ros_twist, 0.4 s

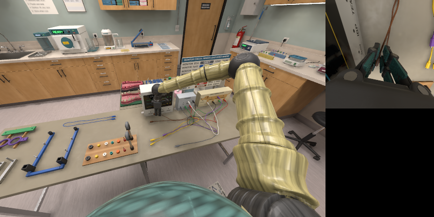R 769 -165 875, 1 1 -100, -94 35 -1, 11. Base. Head -16 42. Camera 131 -22 1515, 71 -21 -67, -28 -96 0

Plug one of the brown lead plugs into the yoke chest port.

twist: {linear: {x: -0.058, y: -0.206, z: 0.057}, angular: {x: 0.01, y: 0.00, z: -1.01}}
gripper: {position: 0.000}
cmd_vel: {linear: {x: 0.000, y: 0.000}, angular: {z: 0.000}}
head: {pan: 0.00, tilt: 0.00}
